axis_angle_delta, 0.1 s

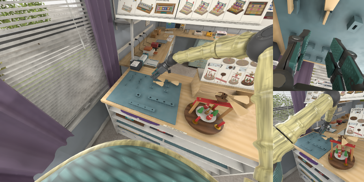R 866 155 108, 1 55 -84, -100 1 0, 40. Camera 125 31 661, 64 26 -72, 38 -93 0

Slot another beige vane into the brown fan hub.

position: 0.0 -0.3 -1.0; gripper: 1.6
